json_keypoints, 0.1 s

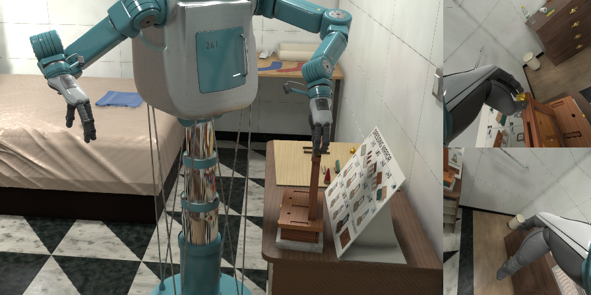R 189 -540 395, 0 1 -100, 100 -1 -1, 96, tips 15 -12 123, 21 106 124, 4 106 125. L 515 1 308, 3 -2 -100, -81 58 -3, 18, tips 15 -30 124, 23 -63 125, 6 -63 125. Base. Camera 1310 -1065 832, -69 62 -38, 66 75 1
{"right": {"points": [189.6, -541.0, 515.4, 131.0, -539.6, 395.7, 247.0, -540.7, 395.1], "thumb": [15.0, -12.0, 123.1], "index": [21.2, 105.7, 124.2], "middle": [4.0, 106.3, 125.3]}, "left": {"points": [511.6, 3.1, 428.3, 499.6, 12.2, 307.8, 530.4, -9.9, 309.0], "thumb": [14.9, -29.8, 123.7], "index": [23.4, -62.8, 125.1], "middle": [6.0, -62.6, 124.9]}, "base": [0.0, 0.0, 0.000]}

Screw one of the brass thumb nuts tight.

{"right": {"points": [189.9, -540.9, 515.1, 131.3, -539.6, 395.4, 247.3, -540.7, 394.8], "index": [21.2, 105.6, 124.3]}, "left": {"points": [514.0, 4.9, 427.5, 508.9, 10.6, 307.2, 523.8, -6.9, 307.9], "thumb": [14.8, -39.4, 121.3], "index": [22.7, -57.6, 123.4], "middle": [6.1, -59.3, 123.1]}, "base": [0.1, -0.1, 0.000]}
